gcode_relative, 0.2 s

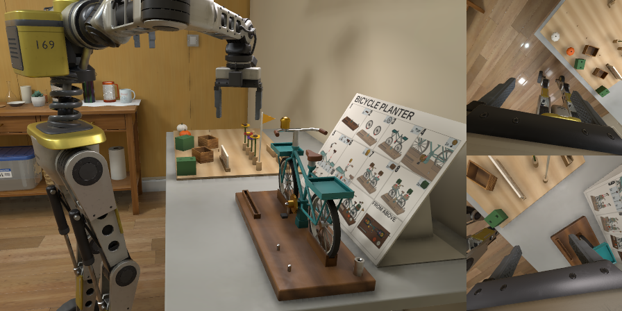R 301 -417 215, 0 -1 -100, 60 -80 1, 94. L 354 197 381, 0 0 -100, 0 -100 0, 110. Base. Camera -334 -1144 404, 62 73 -30, 76 -65 1

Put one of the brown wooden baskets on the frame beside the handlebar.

T1 G91 G1 X10.2 Y43.4 Z-18.7 A-0.2 B0.1 C8.0 S94.2
